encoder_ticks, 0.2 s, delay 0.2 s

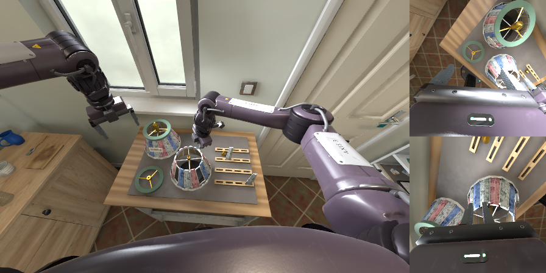R joints 78 20 -90 80 -73 -16 37, 543 -29 229, 16 11 -98, -92 -34 -19, 20. L joints 124 42 -127 90 -78 25 162, 533 282 400, 0 0 -100, 49 -87 0, 110. Torso joints 933. Base. Camera 133 -7 807, 62 -7 -78, -11 -99 0
2931,2274,1029,2956,1212,1871,2464,20,3464,2525,604,3070,1165,2330,3889,110,933,0,0,2048

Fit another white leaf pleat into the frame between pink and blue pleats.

2979,2378,936,2935,1205,1983,2628,20,3466,2525,604,3070,1164,2331,3888,110,932,0,0,2048
